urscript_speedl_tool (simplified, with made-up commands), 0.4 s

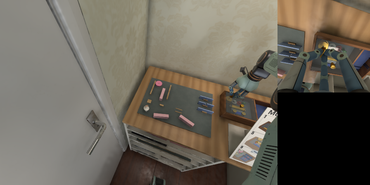R 557 611 416, -1 100 0, 80 1 -60, 3, tips 0 -11 148, 6 6 147, -7 6 146. Base. Camera 698, 0 82 58, 100 0 0

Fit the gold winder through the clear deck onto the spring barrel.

speedl(in_tool([0.000, -0.002, -0.001, 0.00, 0.00, 0.01]), a=5)
rq_move(201)
set_thumb([0.000, -0.042, -0.001])
set_index([0.036, 0.018, 0.002])
set_middle([-0.035, 0.018, 0.003])
set_base([0.000, 0.000, 0.000])
